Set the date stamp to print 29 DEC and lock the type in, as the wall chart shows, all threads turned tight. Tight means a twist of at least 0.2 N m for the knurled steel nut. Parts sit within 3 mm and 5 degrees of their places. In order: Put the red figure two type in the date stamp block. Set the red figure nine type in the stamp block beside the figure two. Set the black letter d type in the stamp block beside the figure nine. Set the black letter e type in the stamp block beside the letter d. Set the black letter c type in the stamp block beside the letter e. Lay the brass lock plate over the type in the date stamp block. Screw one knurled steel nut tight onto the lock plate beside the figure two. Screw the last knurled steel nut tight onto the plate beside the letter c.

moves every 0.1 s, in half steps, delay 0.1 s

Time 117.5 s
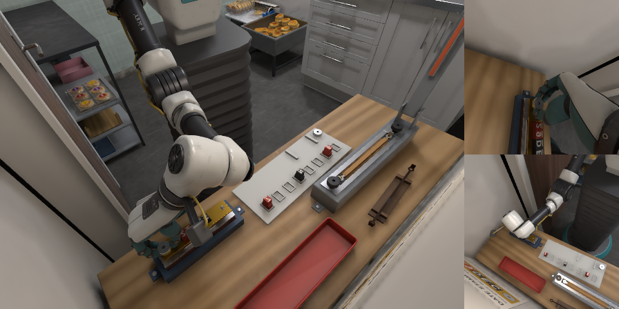C547 R456619301500600500403500474020t515529624i524564626m506563625r490543556l478542551e455583383

Rt501512497i498491497
R501496504500498500500t501505499i499496499m500498500
R501494504500496500500t500499500i500501500m500501500
R501492504500466498500t500497500i500503500m500503500
R500494502500422498500t500495500i500504500m500505500
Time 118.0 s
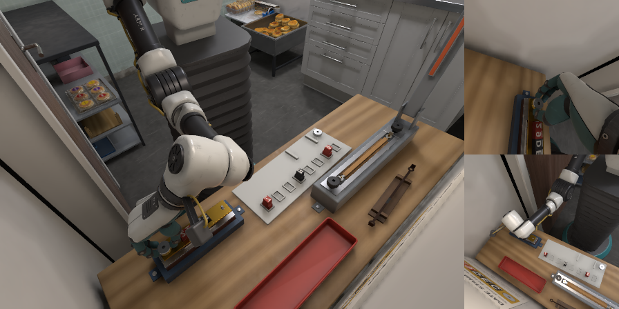C547 R456619301500600500404500473021t515528624i524565626m506564625r490543556l478542551e455583384

R498494502500392500500t500495500i500506499m500506500r500499502l500499501
R498494502500384500500t500497500i500504499m500504500r500498506l501498505
R498496502498380500500i500502500r500498504l500498504
R500498502498382500500r500497504l501499506
